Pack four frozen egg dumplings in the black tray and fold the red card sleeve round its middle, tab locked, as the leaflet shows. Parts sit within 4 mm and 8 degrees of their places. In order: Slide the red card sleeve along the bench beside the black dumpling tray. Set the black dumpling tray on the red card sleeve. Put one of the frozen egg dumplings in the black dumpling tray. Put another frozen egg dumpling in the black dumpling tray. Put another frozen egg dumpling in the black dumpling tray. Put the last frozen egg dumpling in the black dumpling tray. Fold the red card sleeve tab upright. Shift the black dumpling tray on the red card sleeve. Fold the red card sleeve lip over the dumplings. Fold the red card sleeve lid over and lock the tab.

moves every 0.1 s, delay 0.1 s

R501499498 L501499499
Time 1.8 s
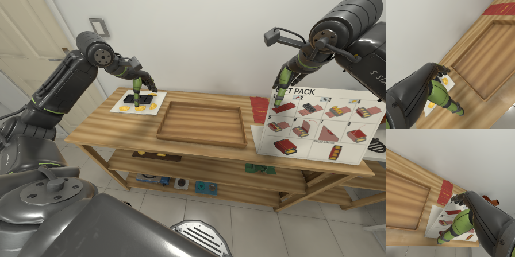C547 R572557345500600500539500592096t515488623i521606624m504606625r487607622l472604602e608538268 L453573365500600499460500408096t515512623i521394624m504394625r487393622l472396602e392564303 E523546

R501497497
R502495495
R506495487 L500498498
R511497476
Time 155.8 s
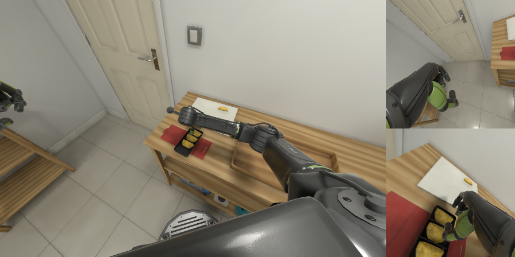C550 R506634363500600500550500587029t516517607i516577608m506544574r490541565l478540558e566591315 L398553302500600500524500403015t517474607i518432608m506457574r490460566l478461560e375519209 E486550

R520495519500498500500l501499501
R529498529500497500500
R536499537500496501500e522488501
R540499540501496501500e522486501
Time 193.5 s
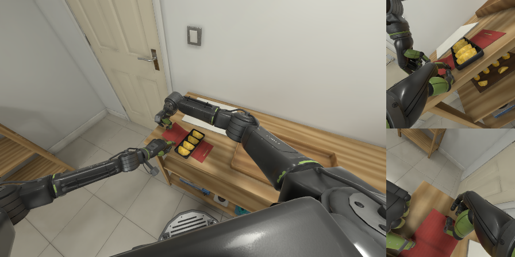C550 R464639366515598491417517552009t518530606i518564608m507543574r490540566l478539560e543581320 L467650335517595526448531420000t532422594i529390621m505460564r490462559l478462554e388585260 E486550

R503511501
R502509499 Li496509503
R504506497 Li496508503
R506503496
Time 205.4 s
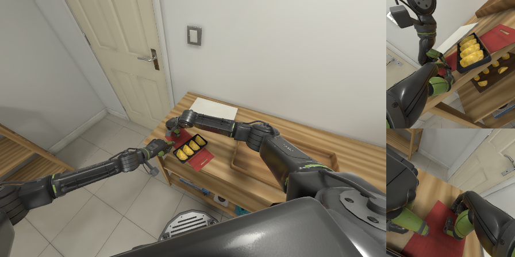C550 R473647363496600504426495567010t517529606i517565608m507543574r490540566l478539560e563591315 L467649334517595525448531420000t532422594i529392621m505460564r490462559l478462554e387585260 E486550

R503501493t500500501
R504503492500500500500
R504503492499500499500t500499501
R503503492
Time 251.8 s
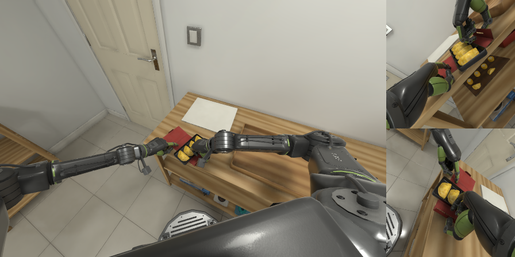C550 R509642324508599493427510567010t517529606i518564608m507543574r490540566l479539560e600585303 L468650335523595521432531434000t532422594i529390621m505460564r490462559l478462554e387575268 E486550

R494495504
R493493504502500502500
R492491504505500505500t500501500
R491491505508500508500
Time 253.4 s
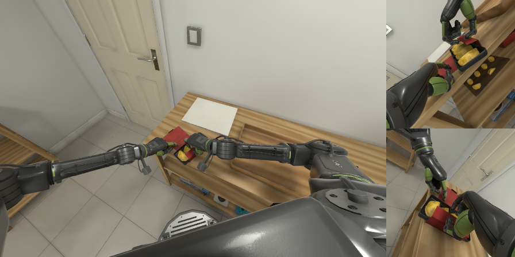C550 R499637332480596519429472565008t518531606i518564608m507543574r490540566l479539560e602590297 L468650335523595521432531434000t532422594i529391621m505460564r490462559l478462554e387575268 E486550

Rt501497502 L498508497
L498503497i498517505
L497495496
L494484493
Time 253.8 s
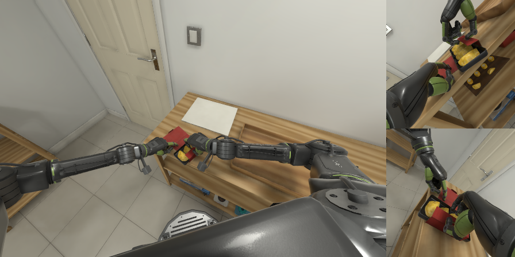C550 R499637332480596519429472565009t519530606i518564608m507543574r490540566l479539560e602590296 L468649334522595520431530434000t532422594i528395623m505460564r490462559l478462554e387573268 E486550

Rt500497501 L494475489498498502500i498513503
Rt499497501 L502473482498495502500i500498499
L511477475497490502500i502486496
L522483470496484503500i502484496
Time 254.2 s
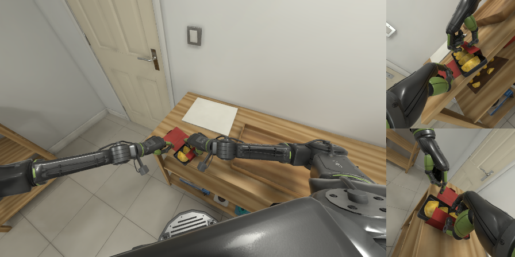C550 R499637332480596519429473565010t518529606i518564608m507543574r490540566l479539560e602590296 L468639327518597518436526427000t532422594i527402625m505460564r490462559l478462554e383571263 E486550

L530487468496479503500e514533500
R501501499 L535488467496477503500i500495498e526534513
L535489468496477503500e535533521
L533492470496479503500
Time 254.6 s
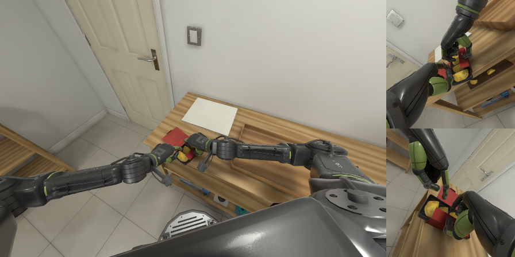C550 R499637332480596519429473565010t518529606i518564608m507543574r490540566l479539560e602590296 L481634313508598516462518409000t532422594i528390621m505460564r490462559l478462554e392586266 E486550

L530496475497483503500
Rt499499501 L522502483498491502500
L513506491499497501500
L505505496
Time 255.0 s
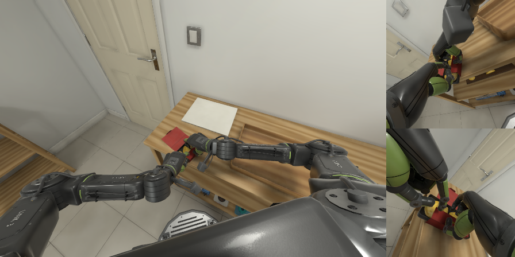C550 R499637332480596519429472565010t518529606i518564608m507543574r490540566l479539560e602590296 L490634306503599514477515404000t532422594i528390621m505460564r490462559l478462554e405595272 E486550

Rt499499501
hold
hold
Rt499499501
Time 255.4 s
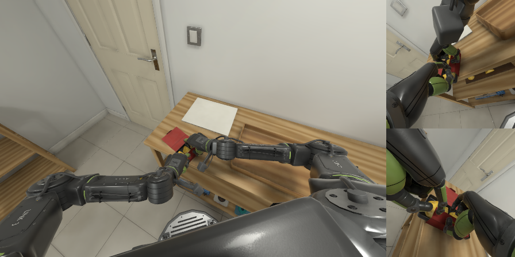C550 R499637332480596519429472565010t518529606i518564608m507543574r490540566l479539560e602590296 L491634305503599514477514404000t532422594i528390621m505460564r490462559l478462554e406595272 E486550

L501499500
L502500500501499500500
Rt499499501 L503501499502498500500
L504501499502498500500
L504501499501497500500
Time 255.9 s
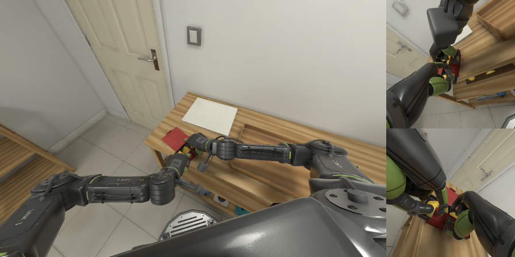C550 R499637332480596519429472565009t517530607i518564608m507543574r490540566l479539560e602590296 L492635306503599516479516404000t532422594i528390621m505460564r490462559l478462554e408597272 E486550

L503501499501497499500
L503501499501498499500
L502502499
L500504499
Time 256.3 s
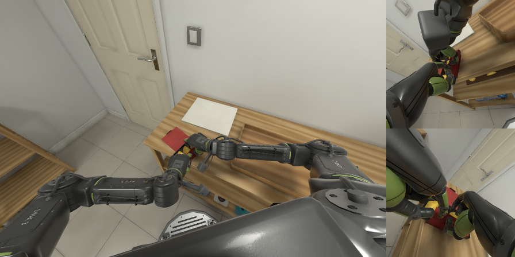C550 R499637332480596519429472565009t517530607i518564608m507543574r490540566l479539560e602590296 L494636306503598517482517403000t532422594i528390621m505460564r490462559l478462554e410599272 E486550

L499505499
L499504499
Rt500498500 L499504499e500499501
L500504499
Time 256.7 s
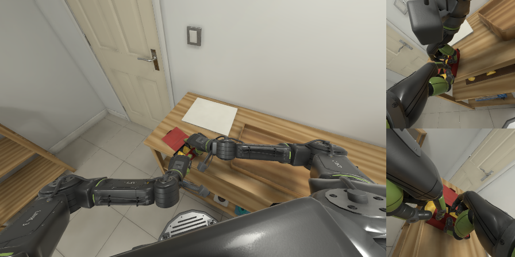C550 R499637332480596519429472565009t517530606i518564608m507543574r490540566l479539560e602590296 L494638306503598517482517403000t532422594i528390621m505460564r490462559l478462554e410599271 E486550

L500504500
R499499499 L499499499
Li501501501
Rt500499501
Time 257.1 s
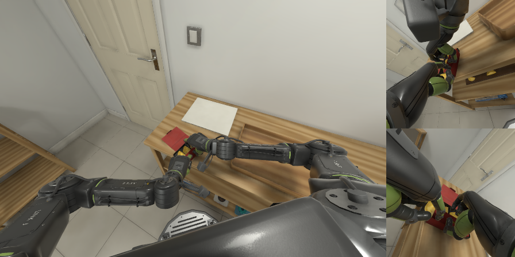C550 R499637332480596519429473565010t517529606i518564608m507543574r490540566l479539560e602590297 L494638306503598517482518403000t532422594i529389621m505460564r490462559l478462554e410599271 E486550

hold
hold
hold
Rt501500501 L500501499
R500499499
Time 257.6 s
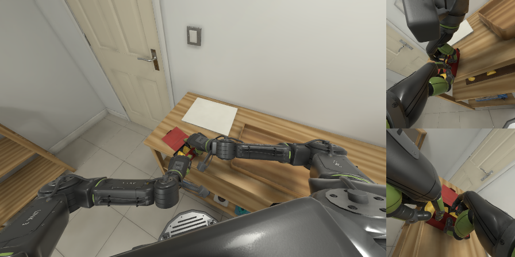C550 R499637332480596519429473565010t517529606i518564608m507543574r490540566l479539560e602590297 L494638306503598517482518403000t532422594i529390621m505460564r490462559l478462554e410599271 E486550

R500495499 L500501499
R499490499t500493501i499506500
R499484500t498484504i497518505 L498501500i500502500
R499481501t497481512i497525516 L498501501
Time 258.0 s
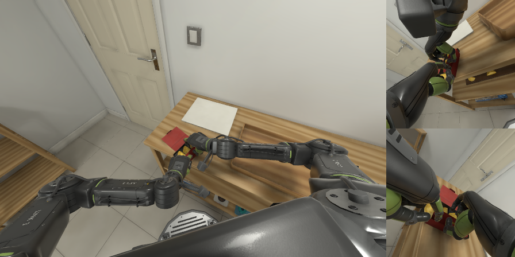C550 R499635332480596519429473565015t517526608i517567608m507543574r490540566l479539560e602588297 L494638306504598518482518403000t532422594i529389621m505460564r490462559l478462554e410599271 E486550

R496483504499500499500t498475516i498526517 L498501501
R492488507497500497500t502478512
R488493510496500495500t501485506i501506503 Li500502501
R486497513495500494500t500494501i501504500 Li499503501
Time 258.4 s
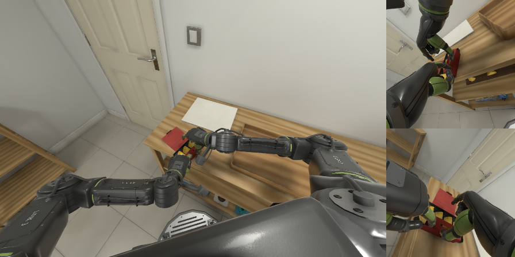C550 R497629334483597516428477566058t516497624i515597626m507543574r490540566l479539560e598586303 L493638306504598518482518403000t532422594i529390621m505460564r490462559l478462554e409599271 E486550

R484498515494500494500t498498500
R484498516494500493500
R484498516494500493500 Li499503502
R484499516494500493500 Li500504502
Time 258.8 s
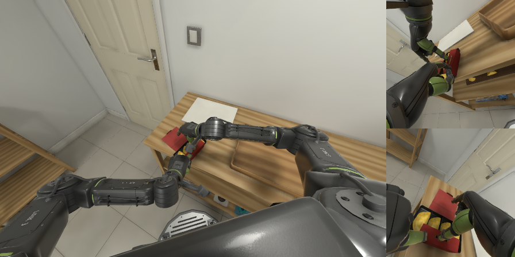C550 R491628340493599507427490567064t515493625i515601625m507543574r490540566l479539560e587584311 L493638306504598518482518403000t532422594i529390621m505460564r490462559l478462554e409599271 E486550

R484499516494500493500 Li500503502
R483498516494500493500
R484498515495500494500e471490515
R484499515495500494500 Li500502501
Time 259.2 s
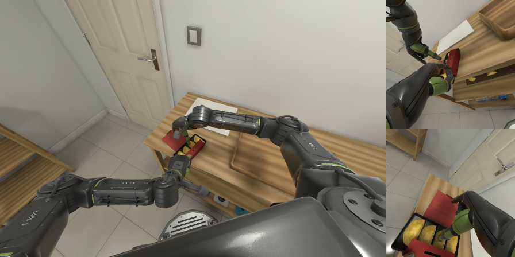C550 R485629346502600498426502567064t515493625i515601625m507543574r490540566l479539560e578582316 L493638306504598518482518403000t532422594i529390622m505460564r490462559l478462554e409599271 E486550

R484499516494500494500 Li500501500
R484499516494500493500
R485499515495500494500
R487501513496500494500 Li500503501
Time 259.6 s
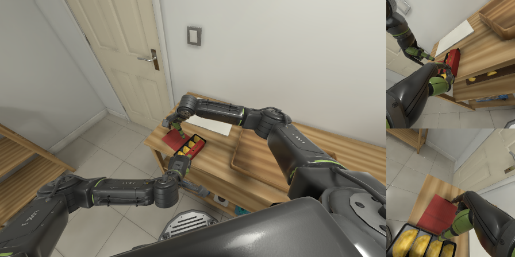C550 R478628354513598488427517566064t515493625i515601625m507543574r490540566l479539560e562577322 L493638306504598518482518403000t532422594i529390621m505460564r490462559l478462554e410599271 E486550

R491507509497500496500
R495514505498500498500
R498516502
R500512500
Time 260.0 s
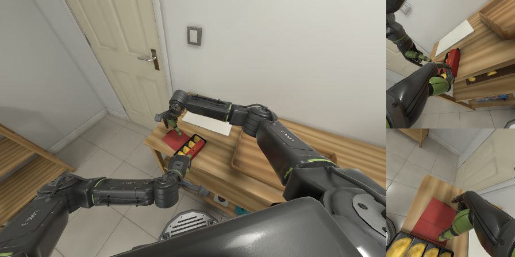C550 R475633357518597483428525565064t515493625i515601625m507543574r490540566l479539560e555578322 L493638306504598518482518403000t532422594i529389621m505460564r490462559l478462554e410599271 E486550

R500505499
R500501499 Li499504501
hold
hold
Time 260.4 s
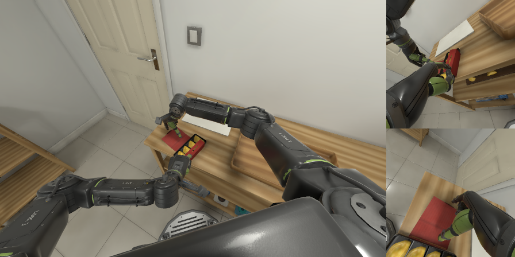C550 R474635357518597484428524565064t515493625i515601625m507543574r490540566l479539560e555579322 L493638306504598518482518403000t532422594i529390621m505460564r490462559l478462554e410599271 E486550

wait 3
R501498499
Li500504502
hold
hold
R500499499
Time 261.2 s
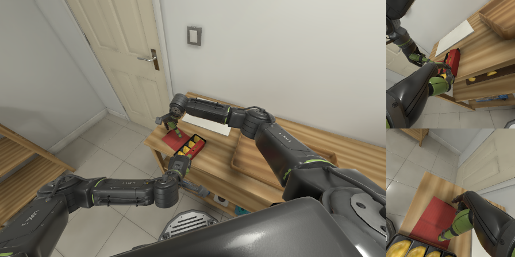C550 R475635357518597484428524565064t515493625i515601625m507543574r490540566l479539560e555579322 L493638306504598518482518403000t532422594i529390621m505460564r490462559l478462554e410599271 E486550

R498502497500499500500 L500502498
R496506494500496500500 L501502498
R496509493500495499500 L501503498499500501500
R499508495
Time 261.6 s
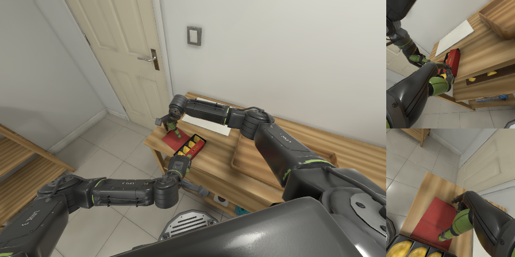C550 R474637356518597484426524563064t515493625i515601625m507543574r490540566l479539560e554580321 L494638306504598518482519403000t532422594i529390621m505460564r490462559l478462554e410599271 E486550

R503505496 L500502498
R505502496
R506494495
R506485494
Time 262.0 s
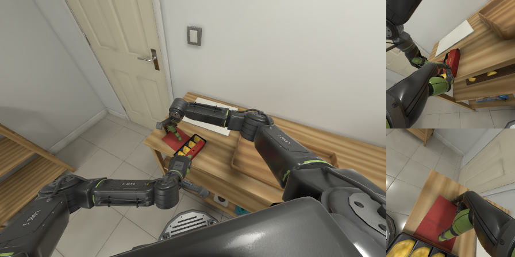C550 R475639354519597485425525562064t515493625i515601625m507543574r490540566l479539560e556581321 L494638306504598519482519403000t532422594i529390621m505460564r490462559l478462554e410599271 E486550

R507480493 Li499505501
R510480492i499498501
R512481490i499497501e515491502
R514483488e516492501
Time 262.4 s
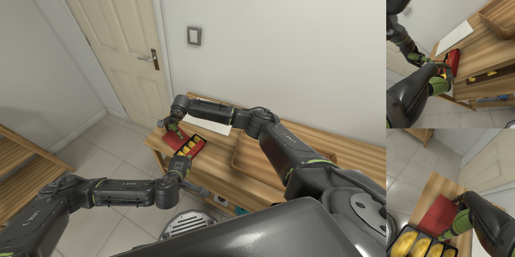C550 R478631352519597485425524562065t515493625i515602625m507543574r490540566l479539560e561578322 L494638306504598519482519403000t532422594i529390621m505460564r490462559l478462554e410599271 E486550

R515485486i500496501e517493500
R516485486 Li499505502
R517487485501500502500
R517489485503500505500i501498500 Li499506502
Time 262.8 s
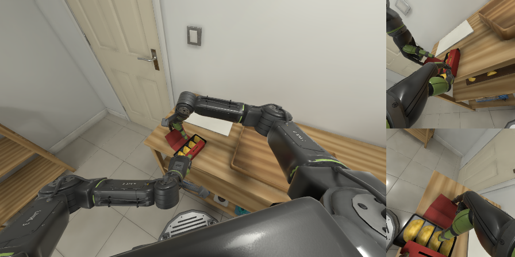C550 R484625346519597486425524562063t515493625i515599626m507543574r490540566l479539560e570575321 L494638306504598518482519403000t532422594i529390621m505460564r490462559l478462554e410599271 E486550

R518492484505500506500 Li499505502
R519494483506500507500
R520497482506500508500i500501500
R520499483506500507500
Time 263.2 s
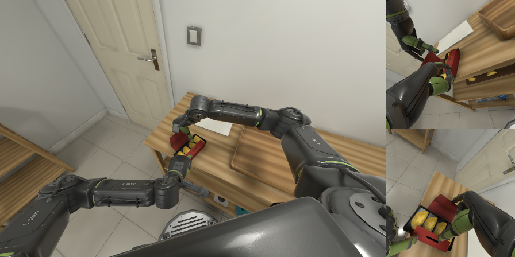C550 R492622340509599494423511563063t515493625i515599625m507543574r490540566l479539560e584577316 L494638306504598518482519403000t532422594i528390621m505460564r490462559l478462554e410599271 E486550

R519502483505499507500
R518504483505499507500 Li500505502
R515505486505500506500
R512505489504500504500
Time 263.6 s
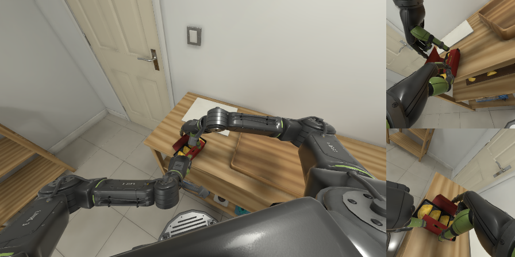C550 R500623334498600502423497563064t515493625i515601625m507543574r490540566l479539560e597579308 L494638306504598518482519403000t532422594i528390621m505460564r490462559l478462554e410599271 E486550

R507504493502500503500
hold
R500500499
hold
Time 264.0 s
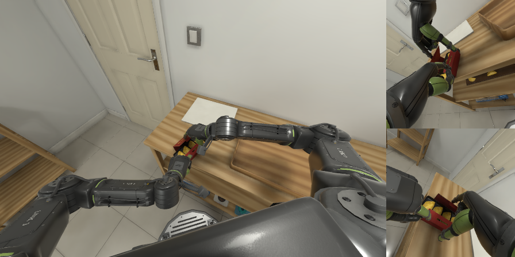C550 R502625332494600505423492563064t515493625i515600625m507543574r490540566l479539560e600580305 L494638306504598519482519403000t532422594i529391622m505460564r490462559l478462554e410599271 E486550

hold
hold
R505503494502500502500
R510507490504500504500
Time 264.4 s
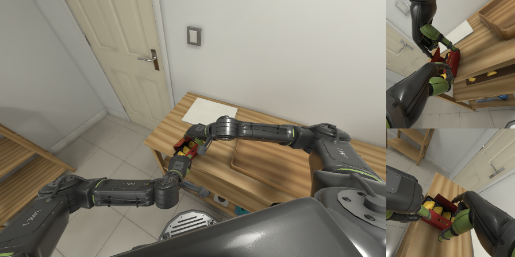C550 R502625332494600505423492563064t515493625i515600625m507543574r490540566l479539560e601580304 L494638306504598519482519403000t532422594i529391622m505460564r490462559l478462554e410599271 E486550

R512510488504500505500
R512511489504500505500
R510512490504500505500
R508511492504500505500 Li500504501
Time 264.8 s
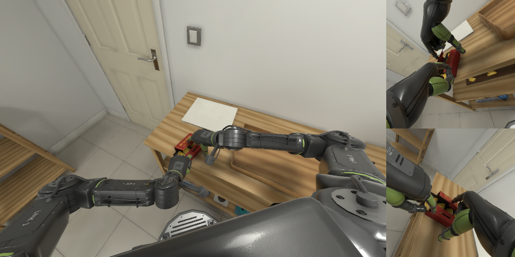C550 R507630328486598511424482563064t515493625i515600625m507543574r490540566l479539560e609581295 L494638306503598519482519403000t532422594i529391622m505460564r490462559l478462554e409599271 E486550

R504506495
hold
hold
hold
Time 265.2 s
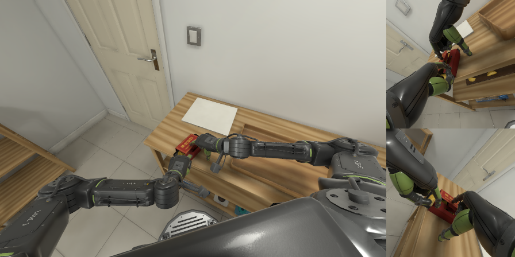C550 R509632326483597514425478562064t515493625i515600625m507543574r490540566l479539560e611582293 L494638306503598519482519403000t532422594i529391621m505460564r490462559l478462554e409599271 E486550

Li499503501
hold
R499500499i499498501
hold
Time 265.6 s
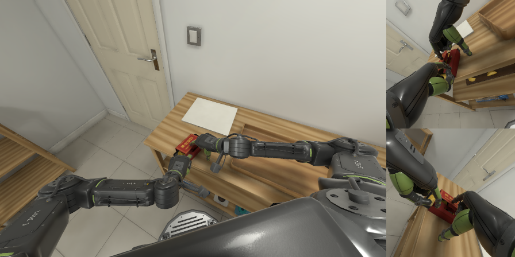C550 R509632326483598514425478562064t515493625i515600625m507543574r490540566l479539560e611582293 L494638306503598518482519403000t532422594i529390621m505460564r490462559l478462554e409599271 E486550

hold
R499499499i500498500
Ri500499500
R500500498501500500500
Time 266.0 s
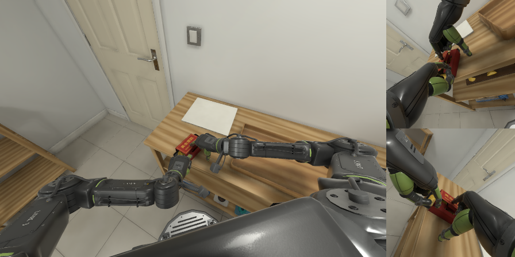C550 R508632326483598514425478562063t515493625i514598626m507543574r490540566l479539560e610582293 L494638306503598518482519403000t532422594i529390621m505460564r490462559l478462554e410599271 E486550

R501504496i501501500 Li500504502
R502505496i501501500
R501502497
hold
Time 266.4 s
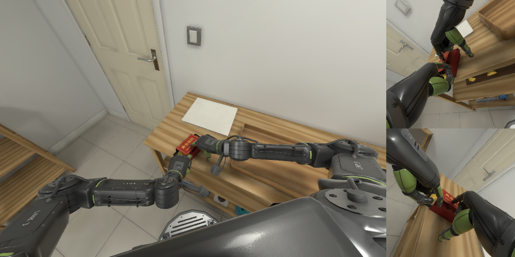C550 R509634325483597515425477562063t515493625i515599626m507543574r490540566l479539560e611582292 L494638306503598519482519403000t532422594i529390622m505460564r490462559l478462554e410599271 E486550

hold
hold
R499500500 Li499503501
R499500501
R498500501
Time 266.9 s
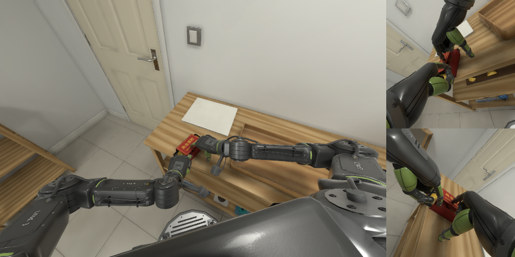C550 R509634326483597515425477562063t515493625i515599626m507543574r490540566l479539560e611582292 L494638306503598519482519403000t532422594i529390621m505460564r490462559l478462554e409599271 E486550

Ri500499500
hold
hold
R499500500 Li500504501
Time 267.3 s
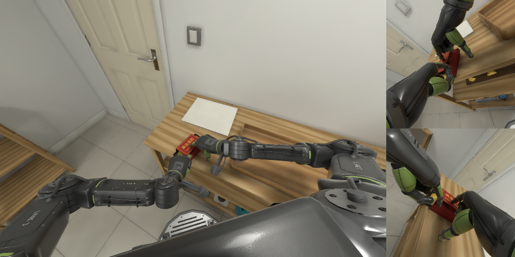C550 R509634326483597515425477562063t515493625i515599626m507543574r490540566l479539560e611583292 L494638306503598519482519403000t532422594i528390621m505460564r490462559l478462554e410599271 E486550

R498500501
Ri500499501
R498500500
Ri500498501
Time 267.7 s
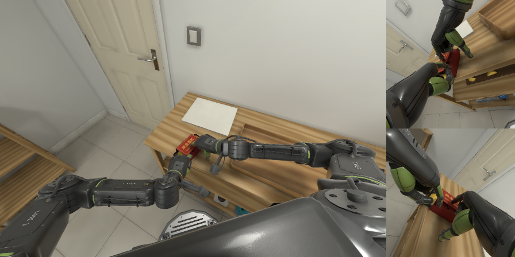C550 R508634326483597515425477562063t515493625i515598626m507543574r490540566l479539560e610583292 L494638306503598519482519403000t532422594i529390621m505460564r490462559l478462554e410599271 E486550

Li500504502
R499499499i500499500
Ri500501500
hold
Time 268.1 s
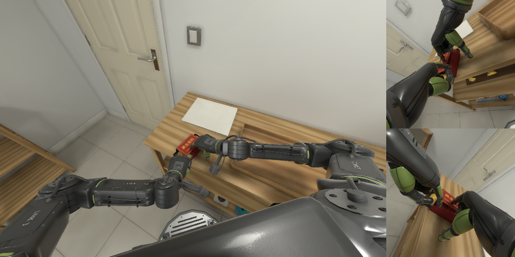C550 R508634326483597515425477562061t515493625i515595627m507543574r490540566l479539560e610583293 L494638306503598519482519403000t532422594i529390622m505460564r490462559l478462554e410599271 E486550

Ri500504499
Ri500504499
Ri500504499
hold
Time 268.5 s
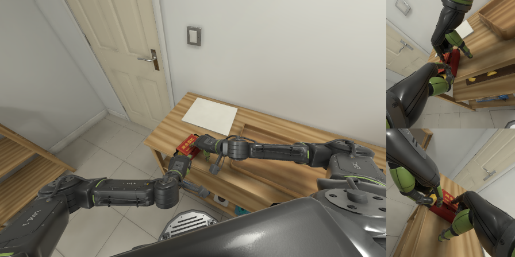C550 R508634326483597515425477562064t515493625i515600626m507543574r490540566l479539560e610583293 L494638306503598519482519403000t532422594i529390622m505460564r490462559l478462554e410599271 E486550

Ri500502499
hold
R499499500 Li500504501
R498499501
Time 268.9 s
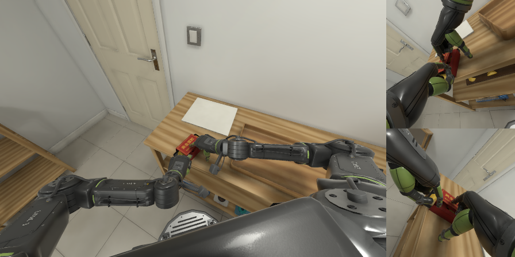C550 R508634327483597515425477562063t515493625i515598626m507543574r490540566l479539560e610583293 L494638306503598519482519403000t532422594i529390622m505460564r490462559l478462554e410599271 E486550

R498498502
Ri499505499
Ri499506498
hold
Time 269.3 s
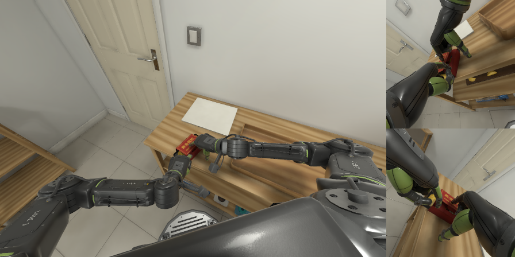C550 R508634327483597515425477562065t515493625i515601625m507543574r490540566l479539560e610583293 L494638306503598519482519403000t532422594i529390621m505460564r490462559l478462554e410599271 E486550

Ri500502499
hold
Ri500499500
R500501498
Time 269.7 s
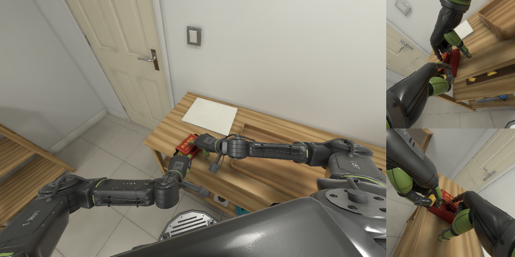C550 R508634327483597515425477562066t515493625i515604624m507543574r490540566l479539560e610583293 L494638306503598519482519403000t532422594i529390621m505460564r490462559l478462554e410599271 E486550

R501504496i500498501
R502504496i501498501
Ri501497501
Ri501497501
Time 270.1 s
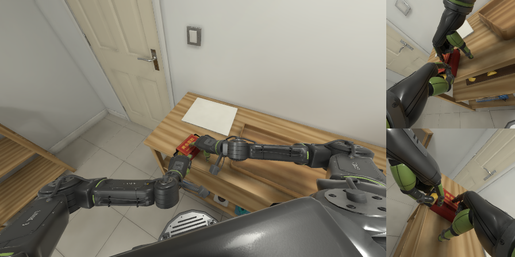C550 R508636326483597515425477562065t515493625i515602625m507543574r490540566l479539560e610583292 L493638306503598519482519403000t532422594i529390621m505460564r490462559l478462554e409599271 E486550

hold
hold
R499499499e499497503
R497498500
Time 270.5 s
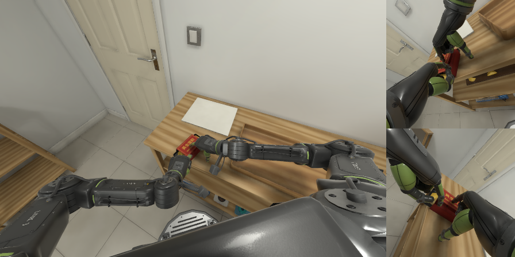C550 R508636326483597515425477562064t515493625i515600625m507543574r490540566l479539560e610583293 L494638306503598519482519403000t532422594i529390621m505460564r490462559l478462554e410599271 E486550

R497496501
R497497500 Li499503501
hold
hold
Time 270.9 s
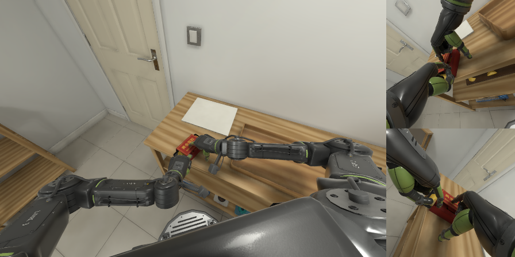C550 R507635327483597515425477562064t515493625i515600625m507543574r490540566l479539560e609583293 L494638306503598518482519403000t532422594i529390621m505460564r490462559l478462554e410599271 E486550

hold
Li500504502
hold
R499499500
R498499501
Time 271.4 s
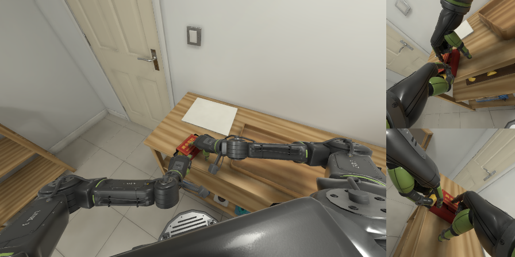C550 R507635327483597515425477562064t515493625i515600625m507543574r490540566l479539560e609583294 L494638306503598519482519403000t532422594i529390622m505460564r490462559l478462554e410599271 E486550

R498500501
hold
hold
hold
